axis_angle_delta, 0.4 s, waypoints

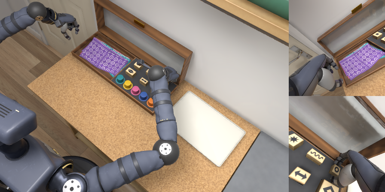R 683 -204 54, 0 0 -100, 100 -7 0, 37, tips 15 21 125, 24 73 125, 6 73 126, -10 41 63, -21 39 56. L 589 273 168, -1 -9 -100, -100 9 0, 19, tips 15 -23 124, 15 -70 126, 6 -43 74, -10 -41 66, -21 -39 60. Base. Camera 55 -492 1081, 43 27 -86, 57 -82 2

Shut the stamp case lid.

right position: 0.0 0.0 0.1; gripper: 3.7; thumb: 0.0 0.0 0.0; index: 0.0 0.0 0.0; middle: 0.0 0.0 0.0; ring: 0.0 0.0 0.3; little: 0.0 0.0 0.3
left position: 0.0 0.0 0.1; gripper: 1.8; thumb: 0.0 -0.1 0.0; index: 0.0 0.0 0.0; middle: 0.0 0.0 0.0; ring: 0.0 0.0 0.0; little: 0.0 0.0 0.0
base: 0.0 0.0 0.0
